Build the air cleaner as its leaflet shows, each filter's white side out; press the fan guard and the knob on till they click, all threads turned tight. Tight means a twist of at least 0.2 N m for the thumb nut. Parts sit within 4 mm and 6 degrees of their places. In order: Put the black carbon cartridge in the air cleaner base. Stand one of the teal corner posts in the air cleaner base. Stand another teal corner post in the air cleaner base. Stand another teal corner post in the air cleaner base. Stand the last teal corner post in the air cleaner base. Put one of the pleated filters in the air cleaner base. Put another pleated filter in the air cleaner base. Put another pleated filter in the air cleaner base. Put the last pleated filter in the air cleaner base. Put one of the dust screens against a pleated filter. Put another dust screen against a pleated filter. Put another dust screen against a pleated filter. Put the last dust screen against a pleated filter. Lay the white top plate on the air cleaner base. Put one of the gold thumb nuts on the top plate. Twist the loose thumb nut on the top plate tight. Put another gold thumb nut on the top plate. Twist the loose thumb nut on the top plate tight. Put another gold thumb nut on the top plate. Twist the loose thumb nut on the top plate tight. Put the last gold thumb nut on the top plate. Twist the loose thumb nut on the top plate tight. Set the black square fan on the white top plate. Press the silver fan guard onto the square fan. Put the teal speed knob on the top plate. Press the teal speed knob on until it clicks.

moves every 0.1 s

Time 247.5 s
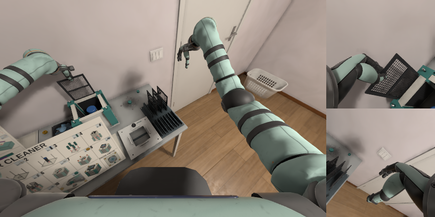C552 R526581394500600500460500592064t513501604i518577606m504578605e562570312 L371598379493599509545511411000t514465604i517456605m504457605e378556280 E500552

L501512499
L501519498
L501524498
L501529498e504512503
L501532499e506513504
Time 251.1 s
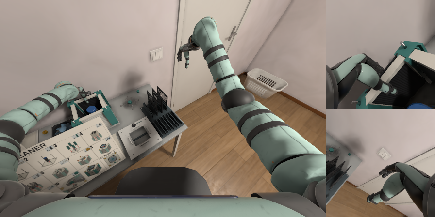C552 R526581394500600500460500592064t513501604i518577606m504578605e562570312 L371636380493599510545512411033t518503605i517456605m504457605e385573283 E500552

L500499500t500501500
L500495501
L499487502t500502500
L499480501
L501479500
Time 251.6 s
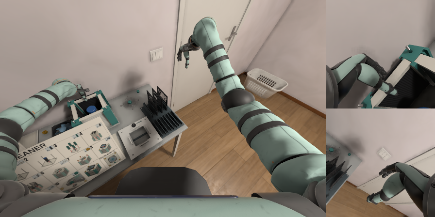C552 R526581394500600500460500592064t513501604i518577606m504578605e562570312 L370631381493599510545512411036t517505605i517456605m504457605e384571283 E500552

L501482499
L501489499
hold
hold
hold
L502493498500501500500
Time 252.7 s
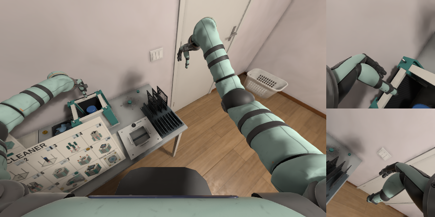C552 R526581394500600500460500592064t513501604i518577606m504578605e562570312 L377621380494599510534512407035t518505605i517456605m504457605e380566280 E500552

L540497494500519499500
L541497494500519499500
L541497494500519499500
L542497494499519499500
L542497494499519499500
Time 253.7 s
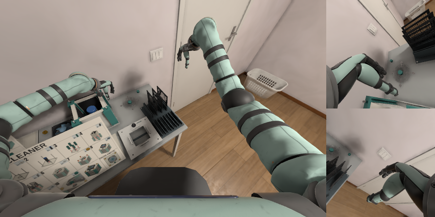C552 R526581394500600500460500592064t513501604i518577606m504578605e562570312 L423620375503599511461511408036t518505605i517456605m504457605e382566283 E500552

L541497495499519499500
L541497495500519500500
L541497494500519500500
L541497494500518499500
L540497494499518499500
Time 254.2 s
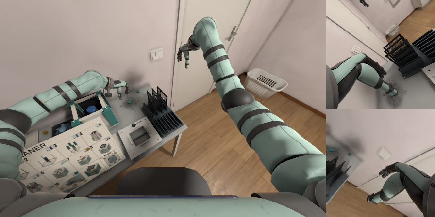C552 R526581394500600500460500592064t513501604i518577606m504578605e562570312 L446619372507599508432511428036t518505605i517456605m504457605e389569290 E500552

L540497494499519500500
L539497495500518500500
L535497495500516500500
L526497496500511500500
L516498497500507500500
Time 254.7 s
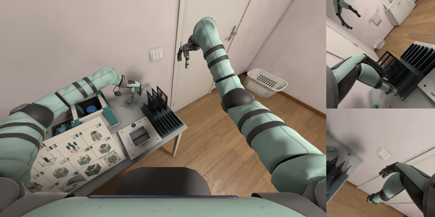C552 R526581394500600500460500592064t513501604i518577606m504578605e562570312 L464619370509599505413510452036t518505605i517456605m504457605e399572298 E500552

L507498497
L502498498
hold
L500498499
hold
hold
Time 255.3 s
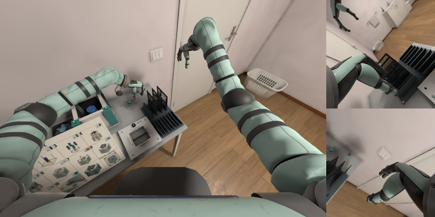C552 R526581394500600500460500592064t513501604i518577606m504578605e562570312 L466618370509599505412510454036t518505605i517456605m504457605e401572299 E500552

L500499499
L499499499
hold
hold
hold
B502497500
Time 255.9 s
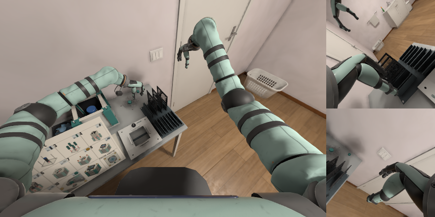C552 R526581394500600500460500592064t513501604i518577606m504578605e562570312 L466619370509599505412510454036t518505605i517456605m504457605e400572299 E500552

B508488500
B517476501
B524466502
B529458502
B532454502
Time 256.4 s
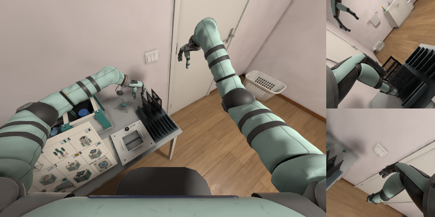C552 R528581394501600500460500592064t513501604i518577606m504578605e564570313 L467618371509599505412511454036t518505605i517456605m504457605e403572300 E500552

B531455502
B528459502
B523467502
B515478501
B507490500
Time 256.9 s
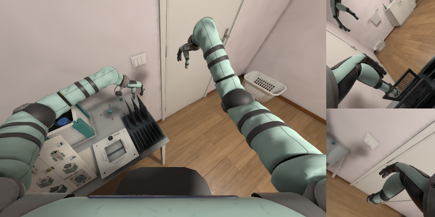C552 R525582393500600500460500592064t513501604i518577606m504578605e560570311 L465619369509600505412510454035t518505605i517456605m504457605e398572297 E500552

hold
hold
hold
hold
hold
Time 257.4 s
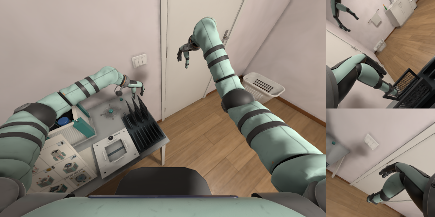C552 R526581394501600500460500592064t513501604i518577606m504578605e563570313 L466618370510599505412511454036t518505605i517456605m504457605e401572299 E500552

hold
hold
hold
hold
L499503498t495499499i500494500m499491500
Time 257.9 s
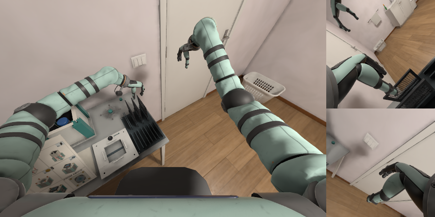C552 R526581394500600500460500592064t513501604i518577606m504578605e562570312 L466618370509599505412510454036t518505605i517456605m504457605e400572298 E500552

L499510499t495494499i501490500m499488500
L499515499t496489499
L499517499t499489500
L499515498t500488500i500498500
L499511498t500486500
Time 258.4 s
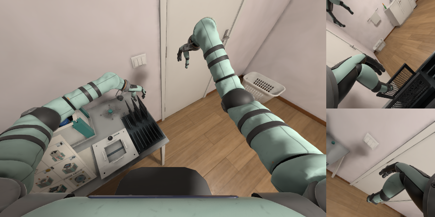C552 R526581394500600500460500592064t513501604i518577606m504578605e562570312 L465627370509599505412510454033t513492605i518446605m503446605e402577297 E500552

L500506498t500485500
Lt500497500i500501500m500501500
Lt500493498i500505498m500503499
Lt500495500i500499500m500501500
Lt500493499i500502500m500501500
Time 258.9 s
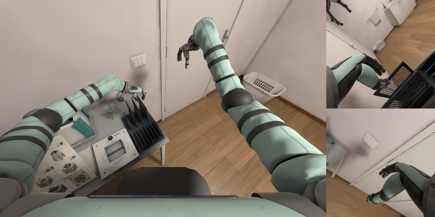C552 R526581394500600500460500592064t513501604i518577606m504578605e562570312 L465629370509599505412510454017t513478604i518449604m503447605e402578297 E500552

L500498499t501489497i500506498m500503499
Lt500501500i500499500m500499500
Lt499502501i500496501
Lt499504502
hold
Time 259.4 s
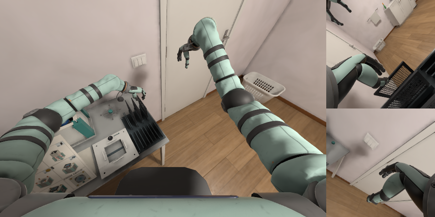C552 R526581394500600500460500592064t513501604i518577606m504578605e562570312 L465629370509599505412510454016t513476604i518447605m503446605e402578297 E500552

L501499499
L501502499
L501506500
L500512500500499500500
L500516500
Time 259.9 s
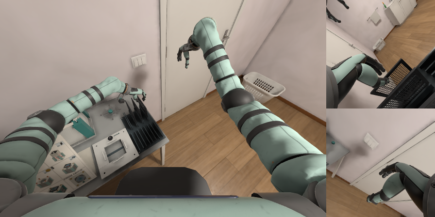C552 R526581394500600500460500592064t513501604i518577606m504578605e562570312 L465633370509599505412510453017t513476605i518446605m503446605e404580297 E500552

L501513499
L501508499
L500503499
hold
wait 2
Lt500494500i500505500m500504500
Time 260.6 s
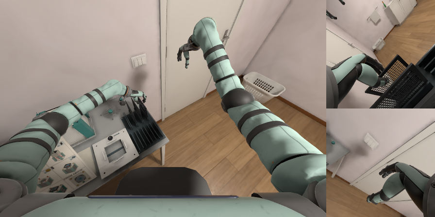C552 R526581394500600500460500592064t513501604i518577606m504578605e562570312 L465637371509599505412510453017t513476605i518446605m503446605e405582297 E500552

hold
Lt500494500i500506500m500504500
Lt500495500i500506500m500504500
Lt500495500i500506500m500504500
Lt500495500i500506500m500505501
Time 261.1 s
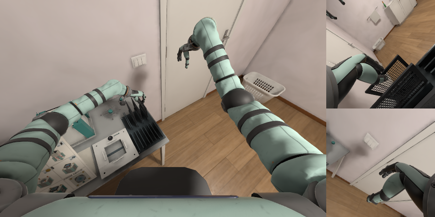C552 R526581394500600500460500592064t513501604i518577606m504578605e562570312 L465637371509599505412510453003t513469605i518454606m503452605e405582297 E500552

Lt500499499i500502499m500505500
Lt500497499i500504499m500500499
Lt501489496i499508497m500501498
Lt502481493i499512495m501503498
Lt503477490i498515493m501505497
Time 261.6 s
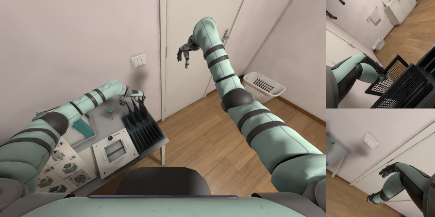C552 R526581394500600500460500592064t513501604i518577606m504578605e562570312 L465637371509599505412510453000t513467605i518456606m503455604e405582296 E500552

Lt503479491
Li497511495
hold
hold
hold
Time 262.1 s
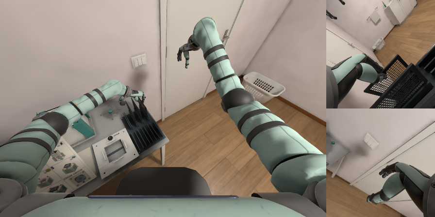C552 R526581394500600500460500592064t513501604i518577606m504578605e562570312 L465637371509599505412510453000t513464604i517455606m504455604e405582297 E500552

Lt503482492
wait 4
R501498491 L501489498
R501498482 L501478498
R501499469 L501464499
R501499460 L501452499
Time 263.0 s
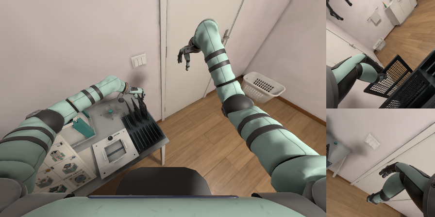C552 R526581386500600501460499592064t513501604i518577606m504578605e564576309 L465628370509599505412510453000t513464604i517455606m504456604e403578297 E500552

R501498466 L502450500500497500500
R500498477 L504455503500493500500
R500499488 L506463507499488500500
L509470510499484500500
L510473511500482500500
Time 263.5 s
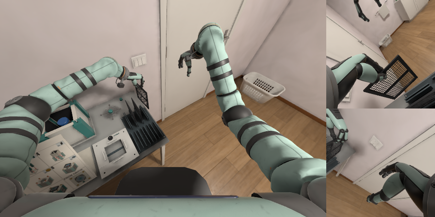C552 R526581376500600501460500592064t513501604i518577606m504578605e566583307 L467606374508600506422510439000t513464604i517455606m504455604e400565301 E500552

R501499499 L510473510500482499500
L510472510500481499500
L511472510500481500500
L511472509500481500500
L510473510500481500500
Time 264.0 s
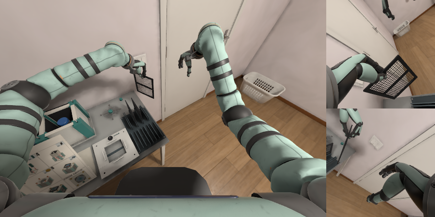C552 R526581376500600500460500592064t513501604i518577606m504578605e566583306 L472592380506600508448510415000t513464604i517455606m504455604e404555306 E500552

L510474510500482500500
L510475509500483500500e518480510
L508480507501486500500
L505485504501491500500
L502492501500496500500
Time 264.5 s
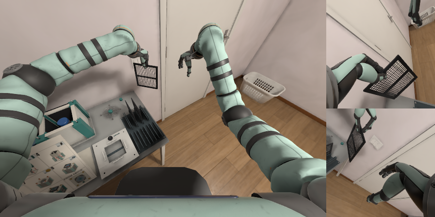C552 R526582376500600500460500592064t513501604i518577606m504578605e566583306 L476582385504599509473510404000t513464604i517455606m504455604e412547310 E500552

L500497499500499500500
hold
hold
hold
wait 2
R499498499
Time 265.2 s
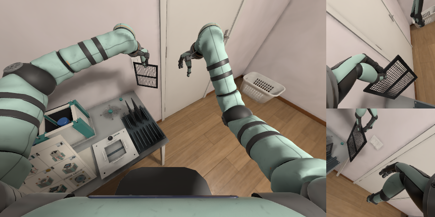C552 R526581376500600500460500592064t513501604i518577606m504578605e566583306 L477581386504600509475510404000t513464604i517455606m504455604e412546310 E500552

hold
hold
hold
B500500502
B500500510
B501500520
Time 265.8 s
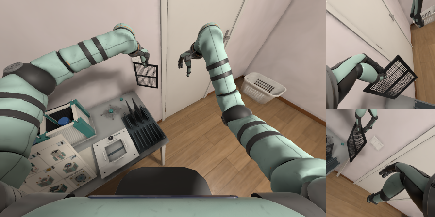C552 R526581376500600500460500592064t513501604i518577606m504578605e565583306 L476581386504600509475510404000t513464604i517455606m504455604e412546310 E500552

B502500531
B502500541
B502501549
B502501557
B502501564
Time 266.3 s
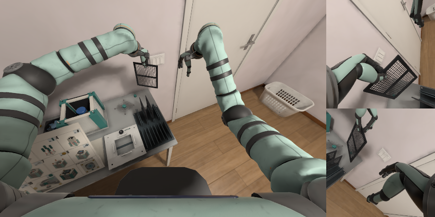C552 R526581376500600500460500592064t513501604i518577606m504578605e565583306 L476581386504600509475510404000t513464604i517455606m504455604e412546310 E500552

R500498497 B502501570
B503501575
B503501577
B503501578
B503501577
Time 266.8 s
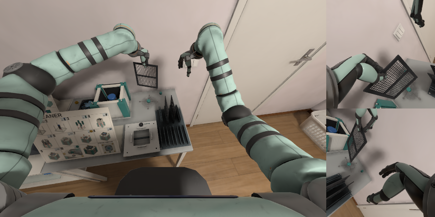C552 R526581376500600500460500592064t513501604i518577606m504578605e563583308 L477581386504600509475510404000t513464604i517455606m504455604e410546308 E500552

B502501575
B502501572
B502501568
B502501562
B502500553
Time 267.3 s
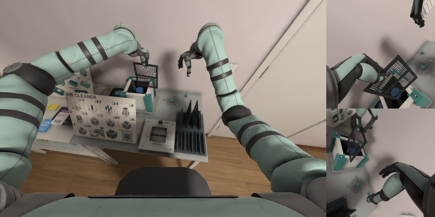C552 R526581376500600500460500592064t513501604i518577606m504578605e564583308 L477581386504599509475510404000t513464604i517455606m504455604e411546309 E500552

B502500545
B502501536
B501501526
B500500515
hold
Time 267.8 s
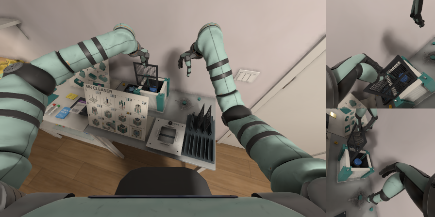C552 R526581376501600500460500592064t513501604i518577606m504578605e566583306 L477581385504600509475510404000t513464604i517455606m504455604e413546310 E500552

hold
hold
hold
hold
hold
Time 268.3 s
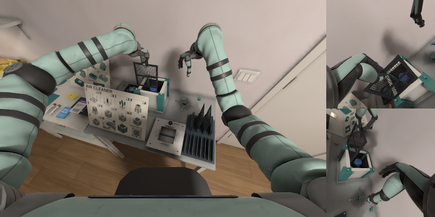C552 R526581376500600500460500592064t513501604i518577606m504578605e566583306 L476581386504600509475510404000t513464604i517455606m504455604e412546310 E500552

hold
hold
L499504498
L498511498500499500500
L497518498
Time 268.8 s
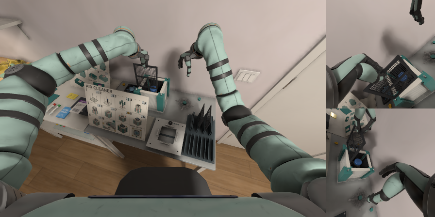C552 R526581376500600500460500592064t513501604i518577606m504578605e566583306 L476583386504600509475510404000t513464604i517455606m504455604e412548310 E500552

L496520498
L497515498
L499508498
hold
hold
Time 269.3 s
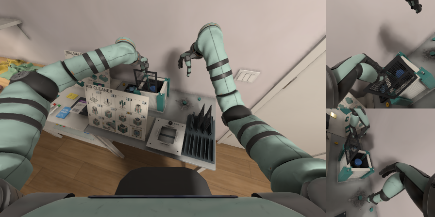C552 R526581376500600500460500592064t513501604i518577606m504578605e566583306 L475591385504600509476510404000t513464604i517455606m504455604e411552309 E500552

L501499499
hold
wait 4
L500498498
hold
L500498498
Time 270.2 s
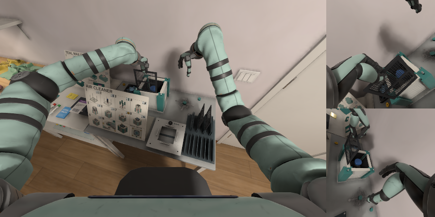C552 R526581376500600500460500592064t513501604i518577606m504578605e566583306 L475591385504600509476510404000t513464604i517455606m504455604e411552310 E500552

hold
hold
L500500499
L499502499500502499500
L499504498499505498500
L499505499499506498500
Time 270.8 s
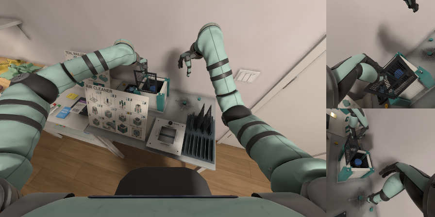C552 R526581376500600500460500592064t513501604i518577606m504578605e566583306 L474593385506600508471509405000t513464604i517455606m504455604e410553309 E500552

L499504499500505498500
L500503499500503498500
hold
hold
hold
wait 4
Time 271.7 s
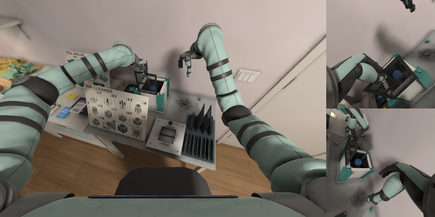C552 R526581376500600500460500592064t513501604i518577606m504578605e566583306 L474594385509599507468510406000t513464604i517455606m504455604e409555308 E500552

L500500498
L501501498
L501502498
L501504498
L501504498
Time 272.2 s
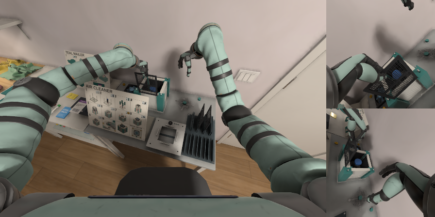C552 R526581376500600500460500592064t513501604i518577606m504578605e566583306 L475596385509599507468510406000t513464604i517455606m504455604e409556308 E500552

L500504498
hold
L500500499
L500500499
hold
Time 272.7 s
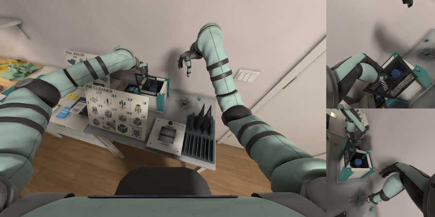C552 R526581376500600500460500592064t513501604i518577606m504578605e566583306 L475598385509599507468510406000t513464604i517455606m504455604e409557308 E500552

hold
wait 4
L500500498500501500500
L501502498
L501506499
L500512500499500500500
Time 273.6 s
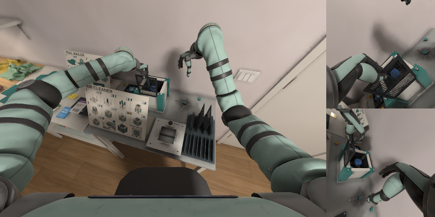C552 R526581376500600500460500592064t513501604i518577606m504578605e566583306 L475601385509599507467509406000t513464604i517455606m504455604e410558308 E500552

L500518500498500500500
L500524499497500501500
L500529499497501501500
L500533499496501501500
L501534499495500502500
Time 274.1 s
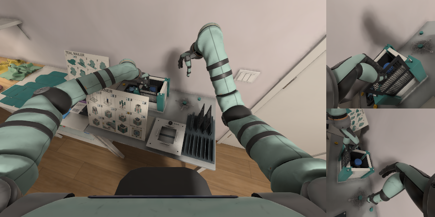C552 R526581376500600500460500592064t513501604i518577606m504578605e566583306 L474617385507600500466502406000t513464604i517455606m504456604e413565308 E500552

L501532499496500502500
L500528498497500502500
L500522498498500501500
L500513498
L500506498
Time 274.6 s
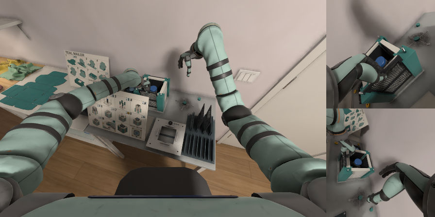C552 R526581376500600500460500592064t513501604i518577606m504578605e566583306 L474630385505600495466497406000t513464604i517455606m504456604e419571308 E500552

hold
hold
hold
Lt501500500i499495501m500495500
hold
Li499489502m501493501
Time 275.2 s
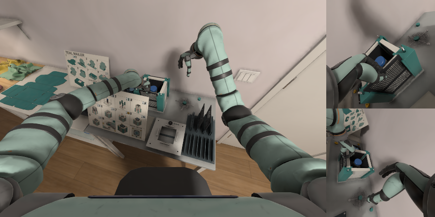C552 R526581376500600500460500592064t513501604i518577606m504578605e566583306 L475630385505600495466497406000t513465604i516451607m504452604e419572308 E500552

Li498489502m501492502
Li499489501m501492502
Li499489501m500492502
Lt499500500i500491500m500492501
Li500491500m500492501
